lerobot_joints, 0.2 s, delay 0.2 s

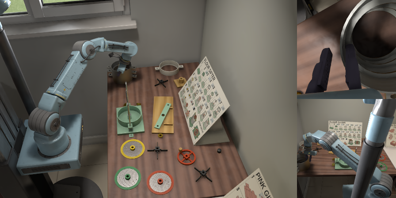R joints -60 61 -24 63 15 94 14, 415 520 97, -41 10 -90, 24 97 0, 23. Torso joints 519. Camera 468 -950 1153, 6 74 -67, 99 -12 -4
{"j1.pos": -60.0, "j2.pos": 60.7, "j3.pos": -23.9, "j4.pos": 63.1, "j5.pos": 15.0, "j6.pos": 93.8, "j7.pos": 14.1, "grip.pos": 32, "t1.pos": 519.4}

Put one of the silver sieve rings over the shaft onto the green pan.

{"j1.pos": -60.0, "j2.pos": 60.8, "j3.pos": -23.8, "j4.pos": 63.9, "j5.pos": 15.5, "j6.pos": 92.8, "j7.pos": 14.0, "grip.pos": 32, "t1.pos": 519.4}
